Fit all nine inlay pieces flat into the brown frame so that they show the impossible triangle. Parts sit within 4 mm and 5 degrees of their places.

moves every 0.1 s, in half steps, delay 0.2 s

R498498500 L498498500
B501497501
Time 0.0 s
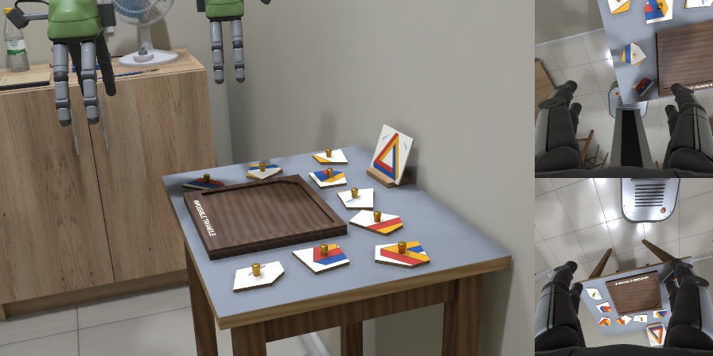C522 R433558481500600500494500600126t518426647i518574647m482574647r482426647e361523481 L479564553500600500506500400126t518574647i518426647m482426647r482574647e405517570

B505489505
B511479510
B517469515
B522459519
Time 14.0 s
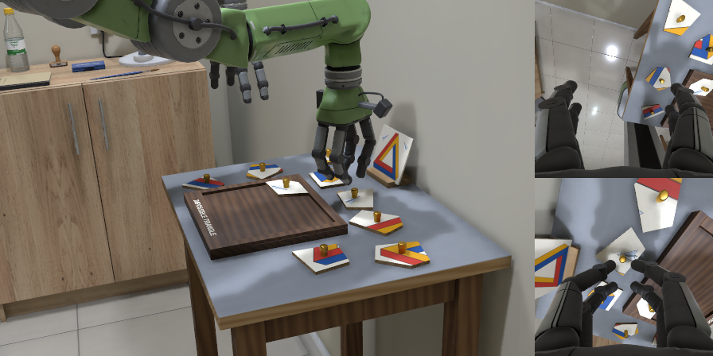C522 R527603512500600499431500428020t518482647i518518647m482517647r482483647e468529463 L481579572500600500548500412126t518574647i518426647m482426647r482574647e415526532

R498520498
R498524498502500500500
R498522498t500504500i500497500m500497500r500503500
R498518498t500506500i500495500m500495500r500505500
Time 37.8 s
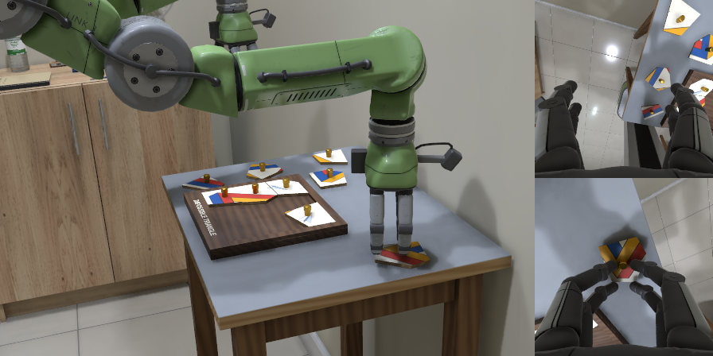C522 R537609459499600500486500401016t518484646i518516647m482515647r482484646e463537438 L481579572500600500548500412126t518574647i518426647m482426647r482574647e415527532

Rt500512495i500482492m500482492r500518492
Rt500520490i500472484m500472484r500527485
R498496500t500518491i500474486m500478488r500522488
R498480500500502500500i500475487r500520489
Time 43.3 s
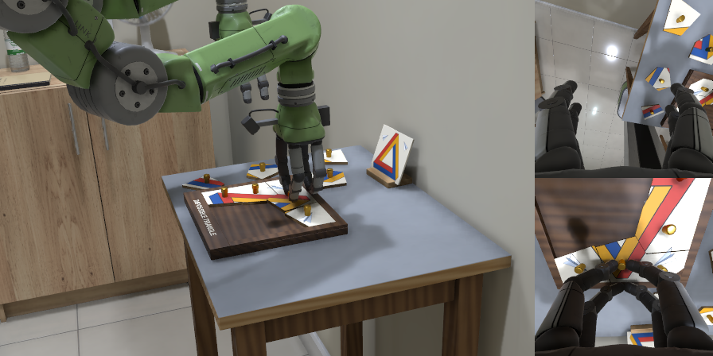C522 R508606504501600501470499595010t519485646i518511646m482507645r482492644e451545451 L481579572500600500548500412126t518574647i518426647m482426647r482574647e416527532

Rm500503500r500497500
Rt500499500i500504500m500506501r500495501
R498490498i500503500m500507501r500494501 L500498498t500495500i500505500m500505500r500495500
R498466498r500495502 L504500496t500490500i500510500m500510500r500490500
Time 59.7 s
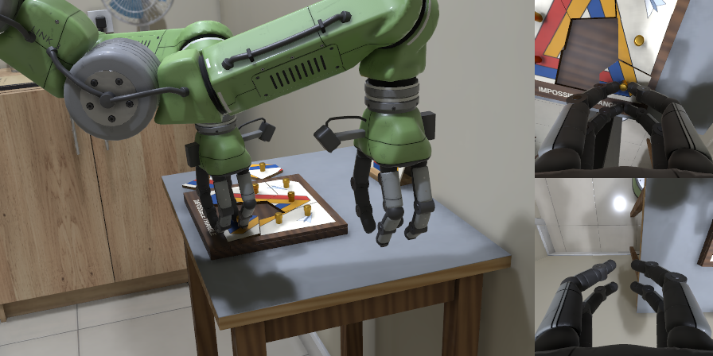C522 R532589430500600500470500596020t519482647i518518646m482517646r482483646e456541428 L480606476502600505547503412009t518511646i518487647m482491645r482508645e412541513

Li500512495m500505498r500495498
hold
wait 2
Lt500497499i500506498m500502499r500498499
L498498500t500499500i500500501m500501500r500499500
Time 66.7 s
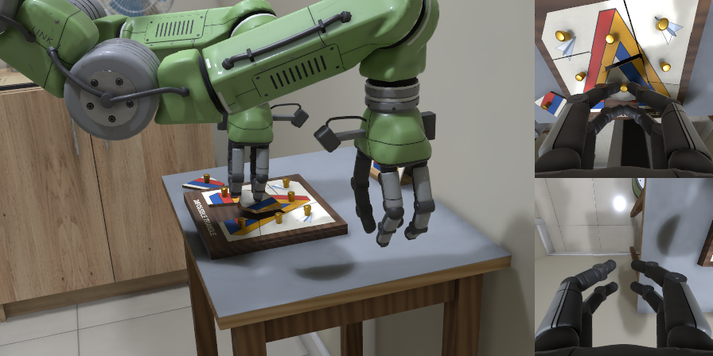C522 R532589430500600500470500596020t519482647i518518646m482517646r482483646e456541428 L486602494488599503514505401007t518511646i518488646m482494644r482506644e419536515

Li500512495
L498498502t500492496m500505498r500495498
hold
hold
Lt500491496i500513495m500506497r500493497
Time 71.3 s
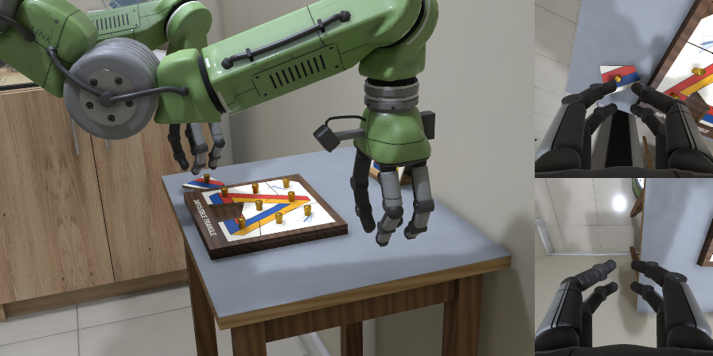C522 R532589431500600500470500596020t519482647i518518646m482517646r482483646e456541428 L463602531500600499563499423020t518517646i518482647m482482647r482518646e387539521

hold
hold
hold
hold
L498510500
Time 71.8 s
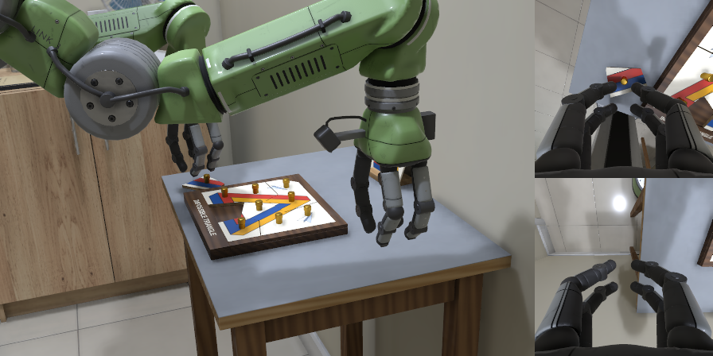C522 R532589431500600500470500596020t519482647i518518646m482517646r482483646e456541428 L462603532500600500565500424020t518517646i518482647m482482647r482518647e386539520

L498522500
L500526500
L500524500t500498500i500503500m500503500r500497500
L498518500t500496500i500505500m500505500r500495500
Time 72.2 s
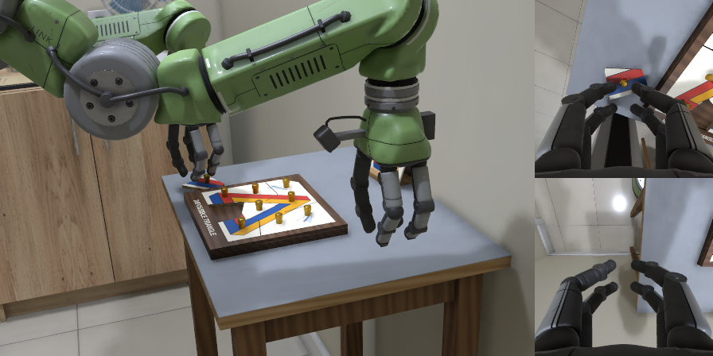C522 R532589431500600500470500596020t519482647i518518646m482517646r482483646e456541428 L462606532500600500565500424020t518517646i518482647m482482647r482518647e386540520

L498510500t500496500i500505500m500505500
Lt500496500i500505500m500504500r500496500
Lt500493498i500511496m500511496r500490496
Lt501485493i500523489m500523489r500478489
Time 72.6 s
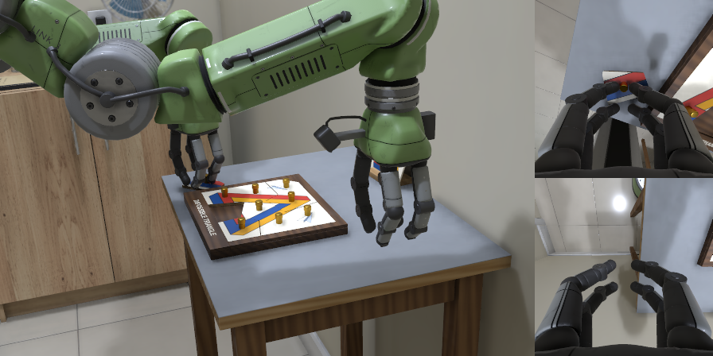C522 R532589431500600500470500596020t519482647i518518646m482517646r482483646e456541428 L462609532500600500565500424013t518514646i518486647m482486647r482514647e386541520

Lt501481490i500528484m500526485r500474485
L498496500t500485492i500522488m500516491r500484491
L498482500t500486494i500521490m500515493r500485493
L498464500i500520490m500514493
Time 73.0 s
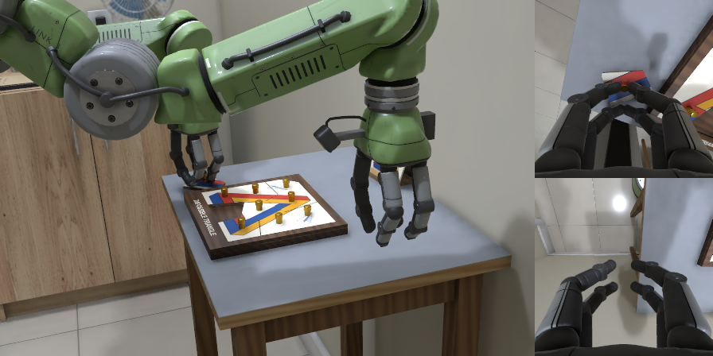C522 R532589431500600500470500596020t519482647i518518646m482517646r482483646e456541428 L462610532500600500565500424006t519511646i518489646m482495644r482506643e386541520

L498450498500502500500
L500446490500506502500t500487494i500519491m500514493r500486494
L512460460498522504500i500518492m500512494r500488494
L519480431494542504500t500489495i500516493m500511495r500489495
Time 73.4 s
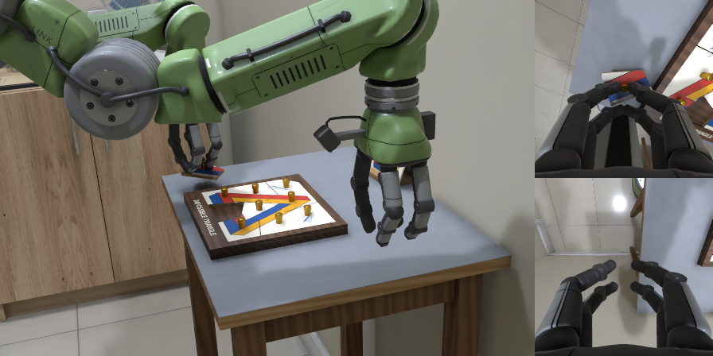C522 R532589431500600500470500596020t519482647i518518646m482517646r482483646e456541428 L462603532500600500564500423006t519511646i518489646m482495644r482506644e386539520

L528492411492554506500i501515494m500510496r500490496
L532498401490560506500t500490496i501514494m500509496r500491496
L532502397488562504500t499491496i501514494m500508496r500492496
L532506403488558502500t499492497i501513495m500507497r500493497
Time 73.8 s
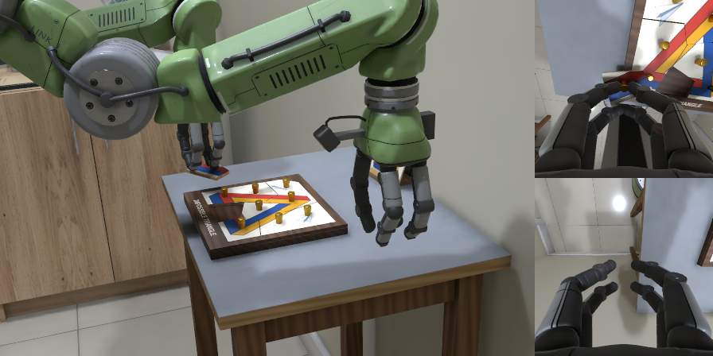C522 R532589431500600500470500596020t519482647i518518646m482517646r482483646e456541428 L467597516496600497537499407007t519511646i518489646m482495644r482506644e391537522

L525514425490544502500i501512495m500506497r500494497
L516520453492530502500t500493497i501511495
L505518478494514500500i501510496m500505498r500495498
L500512494t500494497i501509496m500504498r500496498
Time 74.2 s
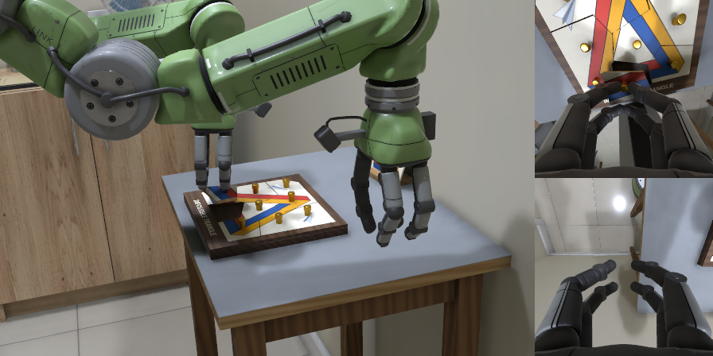C522 R532589430500600500470500596020t519482647i518518646m482517646r482483646e456541428 L473600498491599493500493400007t518512646i518489646m482494645r482506644e403538521

Li501509496
Lt500493497i501509496
Lt500491497i501512495m500507497r500493497
Lt500489496i501515494m500510495r500490496
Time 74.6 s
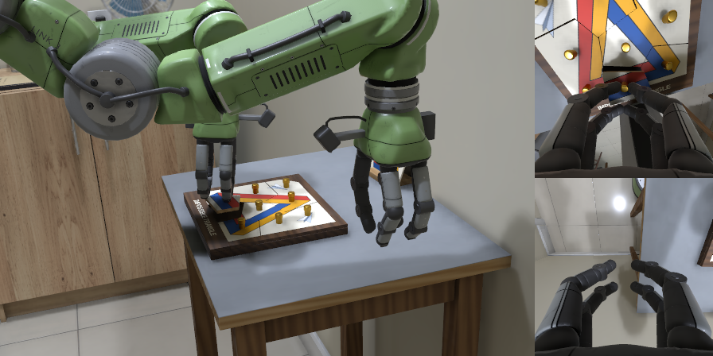C522 R532589430500600500470500596020t519482647i518518646m482517646r482483646e456541428 L474602496491599491496491401008t518512646i518489646m482494645r482507644e404539521

Li501515493
Lt500490496i501514494m500509496r500491496
Lt500492496i501512495m500507497r500494497
Lt500493497i501510496m500505498r500496498
L498500500500502500500t500495498i501508497m500503499r500497499
L498502500500508502500i501508497r500497499
L500506502498514504500i501508497
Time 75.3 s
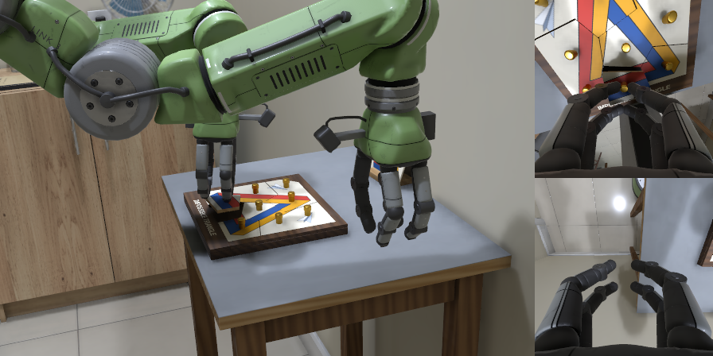C522 R532589430500600500470500596020t519482647i518518646m482517646r482483646e456541428 L474602496491599491497490401007t518511646i518489646m482494644r482506644e404539521

L500510502i501508497
L500512502i501508497m500503499r500497499
L502508504i501507497m500502499r500498499
L506502506t500495498i501507498
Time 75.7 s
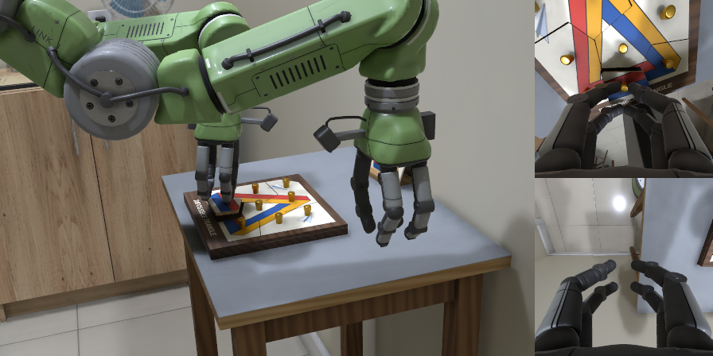C522 R532589430500600500470500596020t519482647i518518646m482517646r482483646e456541428 L474603496489599491490489401008t518512646i518488646m482494645r482507645e406539520

L504498506i501507498
L500500506i501507497
L498504502504502496500i501507497
L496506500508502492500i501506498
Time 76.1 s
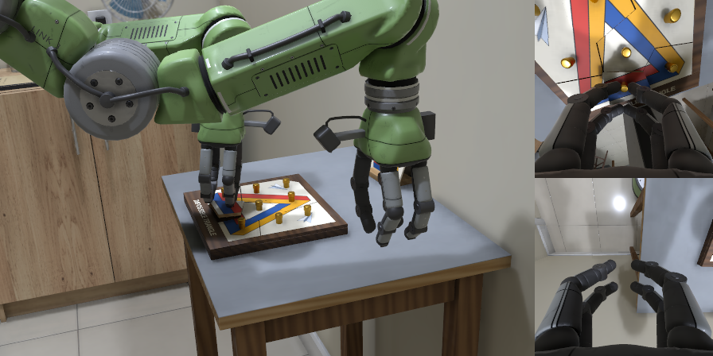C522 R532589430500600500470500596020t519482647i518518646m482517646r482483646e456541428 L475604497489599490490489401008t518512646i518488647m482494645r482507645e407539520

L494508498512500488500t500493497i501507497m500504498r500496498
L494508498513498486500i501508497
L496506500508500492500t500492497i501508497
Lt500491497i501509497m500506498r500495498
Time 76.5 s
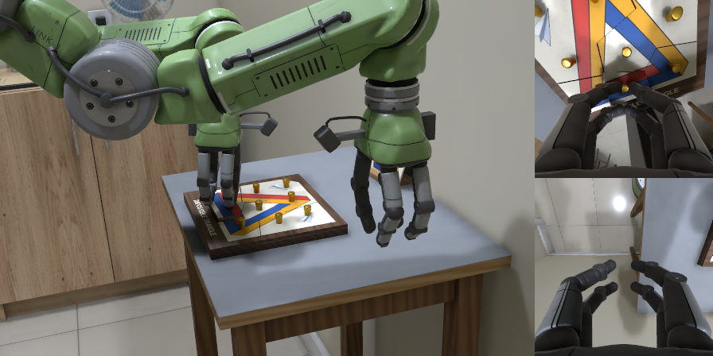C522 R532589430500600500470500596020t519482647i518518646m482517646r482483646e456541428 L475606497494600496489495401008t518513647i518489646m482494645r482507644e404540520

Li501510496m500506497r500494497
Li501509497r500494498
Lt500492497i501508497m500504498r500496499
L498500502t500493497i501506498m500503499r500497499
Lt501494497i501505498m500502499r500498499
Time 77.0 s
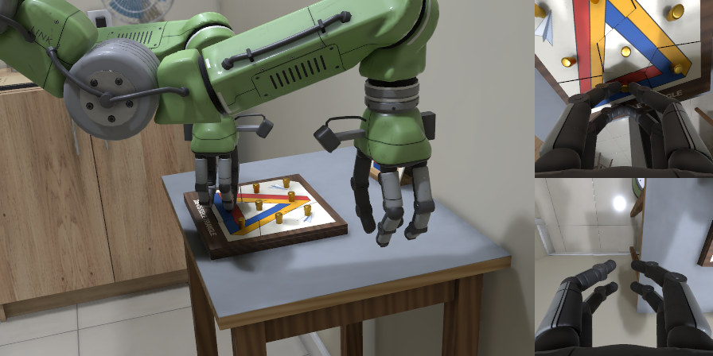C522 R532589430500600500470500596020t519482647i518518646m482517646r482483646e456541428 L475606497497600500489499401007t518512647i518489646m482494644r482507644e403540521

Lt501495498i501504499m500501500r500499500
Lt500496499i501503499m500501500r500499500
Lt500499500i500501500m500501500r500499500
L498498502t499500500i500499500m500500499r500500499
Lt500501500m500499500r500501500
Lt500501500i500498500m500498500r500502500
Lt500502499i500497500m500497500r500503500
Lt500504499i500494500m500493500r500506500
Lm500492501r500507501
Lt500502500r500506501
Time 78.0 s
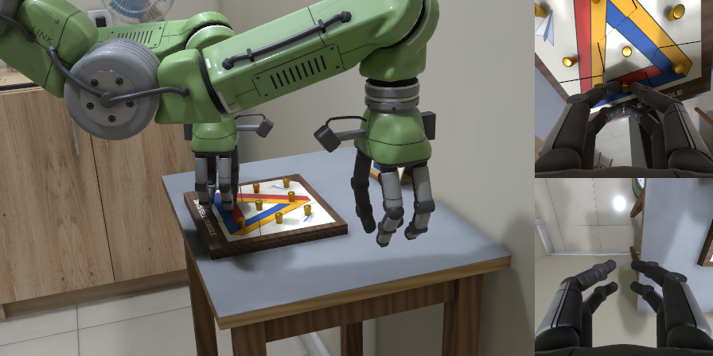C522 R532589430500600500470500596020t519482647i518518646m482517646r482483646e456541428 L475606497497600500489499401013t518516647i518487647m482491645r482509645e403540521

L498494500m500496501r500504501
L498472500t500499500r500503501
L500448504500498500500m500498501
L503428526500494500500
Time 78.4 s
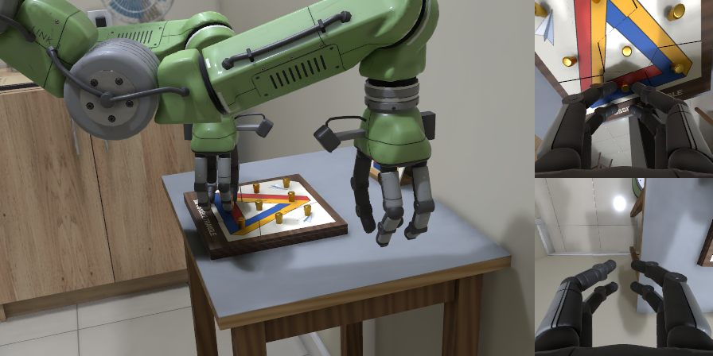C522 R532589430500600500470500596020t519482647i518518646m482517646r482483646e456541428 L475606497497600500489499401021t518519646i518482647m482484646r482516646e403540521

L508420556500488498500t500503500i500497499m500496500r500504500
L514444591502480498500t500509500i500491500m500491500r500509500
L519474617502474500500t500512500i500488500m500488500r500512500
L521492631502472500500
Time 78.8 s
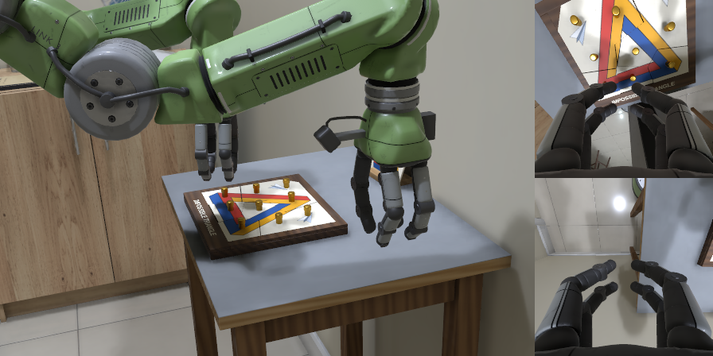C522 R532589430500600500470500596020t519482647i518518646m482517646r482483646e456541428 L476592503498600499493499400021t518518646i518482647m482482647r482518646e402536521

L523498635502470498500
L523500635502470498500
L523500631502472498500
L519500617504476498500
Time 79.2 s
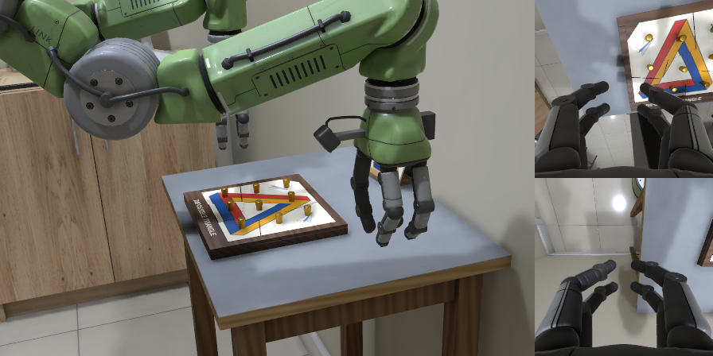C522 R532589431500600500470500596020t519482647i518518646m482517646r482483646e456541428 L480589529499600499514499401044t518530646i518470647m482470647r482529646e405534523

L514500595504480498500
L510500560502486498500
L503500530
L500500510502498500500
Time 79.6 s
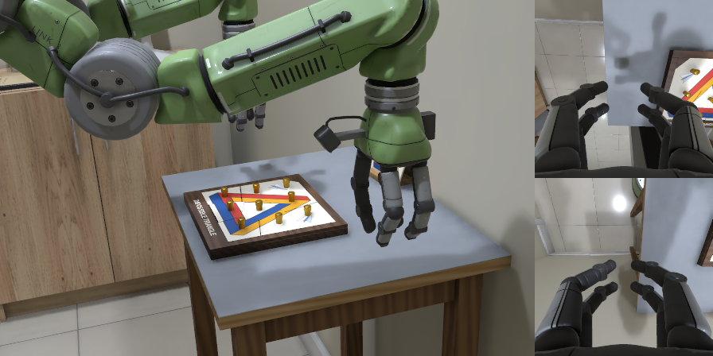C522 R532589431500600500470500596020t519482647i518518646m482517646r482483646e456541428 L485589552500600499530499405045t518530646i518470647m482470647r482530646e413534527

hold
hold
L498498500
hold
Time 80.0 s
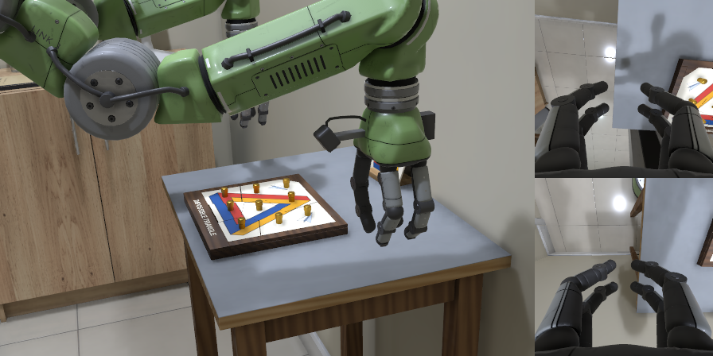C522 R532589431500600500470500596020t519482647i518518646m482517646r482483646e456541428 L486589558500600500534500406045t518530646i518470647m482470647r482530646e414534529

hold
hold
hold
hold
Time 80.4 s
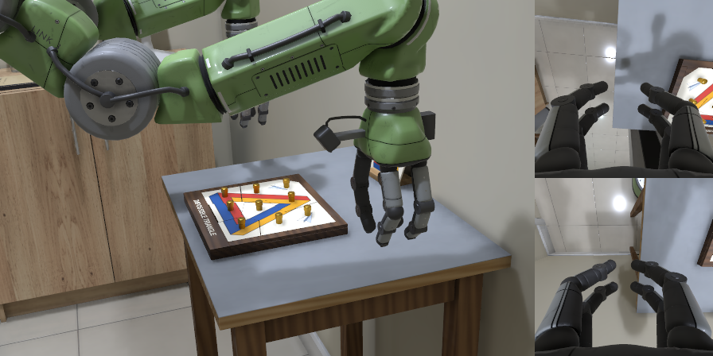C522 R532589431500600500470500596020t519482647i518518646m482517646r482483646e456541428 L486589558500600500534500406045t518530646i518470647m482470647r482530646e414534529

hold
hold
hold
hold
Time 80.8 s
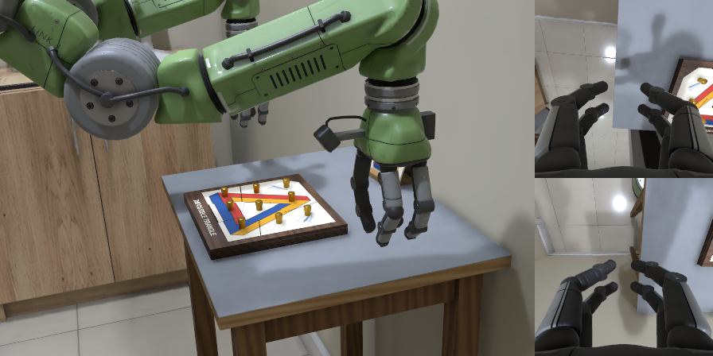C522 R532589431500600500470500596020t519482647i518518646m482517646r482483646e456541428 L486589558500600500534500406045t518530646i518470647m482470647r482530646e414534529

done
